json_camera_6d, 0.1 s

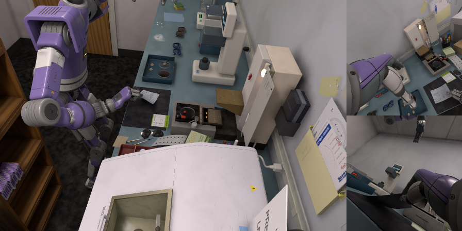R -161 -95 1231, 75 5 65, 45 -77 -46, 0, tips 14 39 125, 17 51 125, 6 44 68, -10 41 61. L -99 -465 1030, -8 72 69, -99 -11 0, 96, tips 15 12 123, 21 -106 124, 4 -106 125, -13 -107 122. Camera 869, 8 -71 -70
{"right": {"position": [-0.161, -0.095, 1.231], "rotation": [-0.477, -0.641, 0.601, 0.450, -0.765, -0.460], "gripper": 0.000, "thumb": [0.014, 0.039, 0.125], "index": [0.017, 0.051, 0.125], "middle": [0.006, 0.044, 0.068], "ring": [-0.010, 0.041, 0.061]}, "left": {"position": [-0.099, -0.465, 1.030], "rotation": [-0.075, 0.689, -0.720, -0.994, -0.111, -0.003], "gripper": 0.096, "thumb": [0.015, 0.012, 0.123], "index": [0.021, -0.106, 0.124], "middle": [0.004, -0.106, 0.125], "ring": [-0.013, -0.107, 0.122]}}

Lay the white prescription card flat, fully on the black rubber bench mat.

{"right": {"position": [-0.169, -0.076, 1.241], "rotation": [-0.477, -0.643, 0.599, 0.469, -0.763, -0.445], "gripper": 0.000, "thumb": [0.015, 0.046, 0.123], "index": [0.017, 0.046, 0.124], "middle": [0.006, 0.044, 0.068], "ring": [-0.010, 0.041, 0.062]}, "left": {"position": [-0.099, -0.465, 1.030], "rotation": [-0.075, 0.690, -0.720, -0.994, -0.111, -0.003], "gripper": 0.096, "thumb": [0.015, 0.012, 0.123], "index": [0.021, -0.106, 0.124], "middle": [0.004, -0.106, 0.125], "ring": [-0.013, -0.107, 0.122]}}
